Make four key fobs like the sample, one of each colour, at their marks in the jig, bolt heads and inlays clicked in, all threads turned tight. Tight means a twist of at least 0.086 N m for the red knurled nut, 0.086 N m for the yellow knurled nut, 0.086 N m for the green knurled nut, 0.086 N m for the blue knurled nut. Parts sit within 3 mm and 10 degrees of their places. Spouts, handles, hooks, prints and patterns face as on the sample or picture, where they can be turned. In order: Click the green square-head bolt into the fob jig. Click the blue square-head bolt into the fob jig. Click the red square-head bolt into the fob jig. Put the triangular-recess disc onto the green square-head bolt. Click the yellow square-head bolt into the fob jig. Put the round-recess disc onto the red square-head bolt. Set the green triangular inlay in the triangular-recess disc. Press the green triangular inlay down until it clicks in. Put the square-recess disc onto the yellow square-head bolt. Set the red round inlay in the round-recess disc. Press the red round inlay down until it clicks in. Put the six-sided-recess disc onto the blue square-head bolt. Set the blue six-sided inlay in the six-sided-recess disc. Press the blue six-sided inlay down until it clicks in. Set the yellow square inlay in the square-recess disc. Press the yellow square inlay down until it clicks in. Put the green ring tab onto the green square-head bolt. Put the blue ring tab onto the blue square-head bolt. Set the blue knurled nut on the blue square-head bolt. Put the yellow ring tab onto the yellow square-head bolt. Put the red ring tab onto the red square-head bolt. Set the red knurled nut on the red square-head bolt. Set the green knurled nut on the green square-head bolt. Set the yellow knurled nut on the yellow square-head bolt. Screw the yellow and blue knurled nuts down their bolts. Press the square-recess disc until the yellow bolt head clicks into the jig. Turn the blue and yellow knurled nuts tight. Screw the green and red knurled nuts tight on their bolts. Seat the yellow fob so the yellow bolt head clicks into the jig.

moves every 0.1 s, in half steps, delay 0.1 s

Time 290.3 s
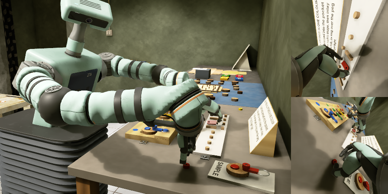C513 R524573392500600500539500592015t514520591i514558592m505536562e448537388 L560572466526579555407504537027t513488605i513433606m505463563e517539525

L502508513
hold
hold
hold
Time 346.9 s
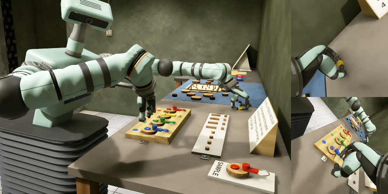C513 R500558424500600500539500592016t514520591i514559592m505537563e426529378 L609579523500600499404500527006t514475591i515449592m505464562e525535572

Lt500500499i500501499m500500499
Lt501498499i501502499m500500498
hold
Li500502500m500500498
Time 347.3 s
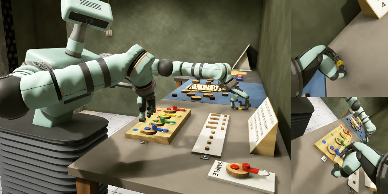C513 R500558424500600500539500592016t514520591i514559592m505537563e426529378 L609580523500600499404500527006t514475590i515449591m505464561e525536572

Lm500500498
hold
Ri500501501
Rt501496507i500507508m499500510
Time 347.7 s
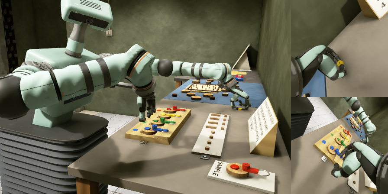C513 R500558424500600500539500592016t514520591i514559592m505537563e426529378 L609579523500600499404500528006t515475590i515449592m506464559e525535572

Rt500485513i501519513m499511529
Rt499475512i504525510m499531539
Rt500475506i506521504m501549531
Rt499484500m501538514
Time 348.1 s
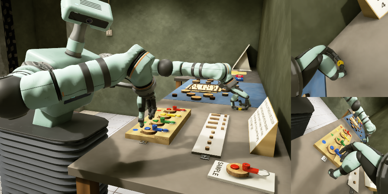C513 R500558424500600500539500592055t514501604i516582605m504554598e426529378 L609579523500600499404500528006t515475590i515449592m506464558e525535572

Ri503504499m501525502
Rm501511499
hold
Rt500499500m500502500
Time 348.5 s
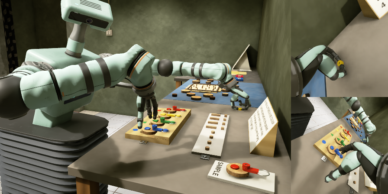C513 R500558424500600500539500592081t513490603i520588605m505588605e426529378 L609579523500600499404500528006t515475590i515449592m506464558e525535572

hold
Rt500504501i500499500m500499500
R500488504500498500500t500511501i500493500m500493500 L496482502
R501476511500494500500t500513501i500489500m500488500 L496462500
R507474528500484500500i500490500m500488500 L484444494e500470500
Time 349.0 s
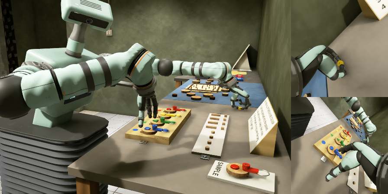C513 R500557424500600500538500593076t513495604i520582606m505585605e426529378 L609577523500600499404500527006t515475590i515449592m506464558e525535572

R514480547500472500500t500508500i500490499m500488500 L466432485500498500500
R518492560500462500500i500489500m500488500 L443440474
R522504563500456500500t500503498i500489500m500488500 L420460463
R519520553499458498500t500507499i500488500m500488500 L408478456500498500500
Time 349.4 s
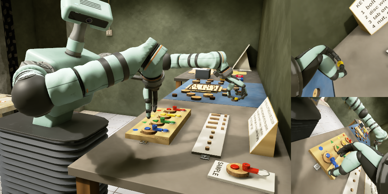C513 R504555436499600500510500599049t513506604i520567605m505568605e441530384 L598565518501600499404501527006t515475590i515449592m506464558e523527578

R511534537499464498500t500511500i500488500m500488500 L404490453t499498500i500502499
R502536519500472500500t500512500i500488500m500488500 L401496452
R499528507500480500500t500511500i500488500m500488500 L401496452
R498516501502488499500t500510500i500494500m500494500 L403496451499498503500t500498499i500503499
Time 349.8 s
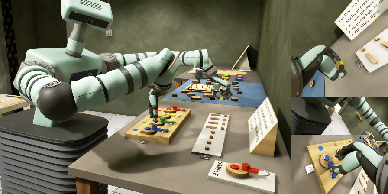C513 R506562441500600500488500599022t513518604i520552606m505553606e448535388 L577564507501600499403502526006t514475591i515450592m506464558e522524582

Rt500510500i500495500m500495500 L404498453
Rt500508500i500499500m500499500 L403498451
Rt500501499i500497499m500496499 L403498451501498502500
Rt500502500i500499500m500498500 L403498451
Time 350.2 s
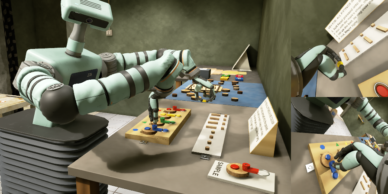C513 R506563441500600501486499599009t513527605i520548606m505549606e449536389 L559564498501600499403501524006t514475591i515450592m506464558e522522580

Rt500501500i500499500m500499500 L401496452
Rt500504499i500499499m500499499 L404496453501500502500
Rt500502500i500501500m500501500 L405498455501498502500
Rt500502500i500499500m500499500 L413502458
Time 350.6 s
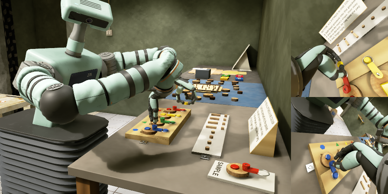C513 R506563441500600501486499599005t513529604i520546605m505547605e449536389 L538564488501600500403501523006t514475591i515450592m506464558e524518570

Rt500502500m500499500 L424508461
Rt500499500i500501500m500501500 L445516473
Rt500501500i500501500m500501500 L467522487
L485516496
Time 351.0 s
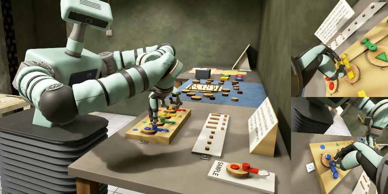C513 R506563441500600501486499599005t513530604i520547605m505547605e449536389 L524567481501600500403501523006t514475591i515450592m506464558e524515558

hold
hold
L498496501
hold
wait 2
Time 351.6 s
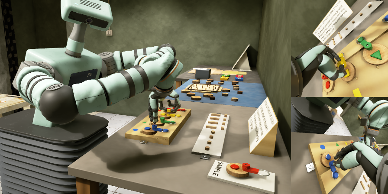C513 R506563441500600501486499599004t513531604i520547605m505548605e449536389 L523569480500600500403500523006t514475591i515450592m506464558e524516556

hold
L500496500505498496500
L500496500512498492500
L499496498512500492500
L499498498510500493500
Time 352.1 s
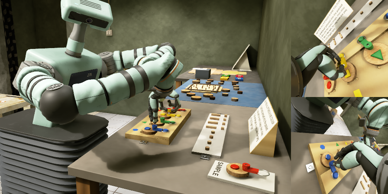C513 R506563441500600501486499599004t513531604i520547605m505548605e449536389 L523569480504600505402502522006t514475591i515450592m506464558e524514554

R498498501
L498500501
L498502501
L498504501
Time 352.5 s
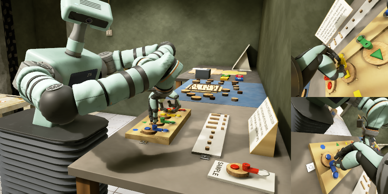C513 R506563441500600501486499599004t513531604i520547605m505548605e449536389 L523569480506599509403504522006t514475591i515450592m506464558e523513551

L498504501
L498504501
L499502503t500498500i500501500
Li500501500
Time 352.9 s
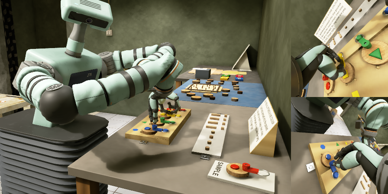C513 R506563441500600501486499599004t513531604i520547605m505548605e449536388 L523571480506599509403504522003t514473590i515452591m506464558e524514550

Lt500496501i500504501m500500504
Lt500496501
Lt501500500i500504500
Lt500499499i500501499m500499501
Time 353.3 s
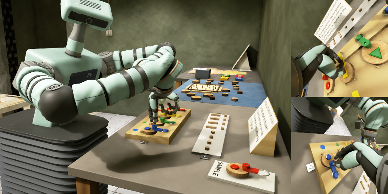C513 R506563441500600501486499599004t513531604i520547605m505548605e448536388 L523571480506599508403504522000t514471591i516456592m506464562e524514551

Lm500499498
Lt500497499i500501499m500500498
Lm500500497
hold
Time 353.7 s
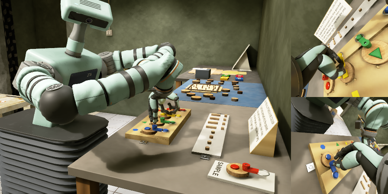C513 R506563441500600501486499599004t513531604i520547605m505548605e449536389 L523571480506599509403504522000t514471590i516456591m506463560e524514551

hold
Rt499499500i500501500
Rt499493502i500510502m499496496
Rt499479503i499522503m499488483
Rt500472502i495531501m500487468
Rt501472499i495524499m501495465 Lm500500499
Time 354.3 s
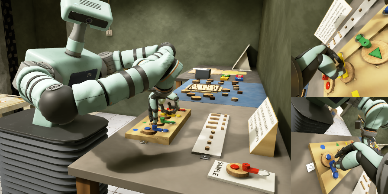C513 R506563441500600501486499599020t512519607i520563608m504539594e449536389 L523571480506599509403504522000t514470591i516457591m506463559e524514551

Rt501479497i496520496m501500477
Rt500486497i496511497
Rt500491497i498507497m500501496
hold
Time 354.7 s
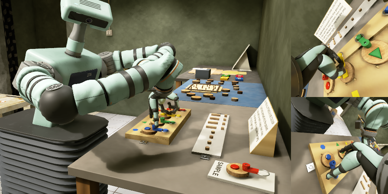C513 R506563441500600501486499599054t513495605i514586605m505536565e449536389 L523571480506599508403504522000t514470591i516457591m506463558e524514551

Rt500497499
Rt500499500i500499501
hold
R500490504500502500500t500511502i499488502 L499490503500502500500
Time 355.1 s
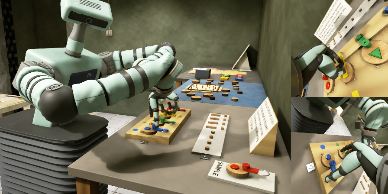C513 R506563441500600501486499599061t513489603i513589604m505537562e449536389 L523571480506599508403504522000t514470591i516457591m506463558e524514551

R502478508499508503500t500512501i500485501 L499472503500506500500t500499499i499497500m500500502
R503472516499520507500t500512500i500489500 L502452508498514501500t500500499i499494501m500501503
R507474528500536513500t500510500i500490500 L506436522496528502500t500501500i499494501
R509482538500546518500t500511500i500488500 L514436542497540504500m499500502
